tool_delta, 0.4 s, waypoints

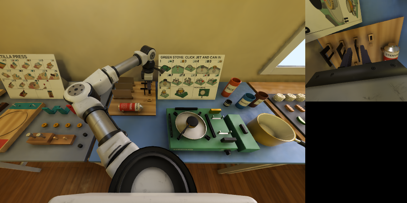R -25 467 532, 0 100 1, 0 1 -100, 26. Base. Head 0 50. Camera 567, 0 77 64, 100 0 0

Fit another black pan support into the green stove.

R500501539500500500500 B500500500
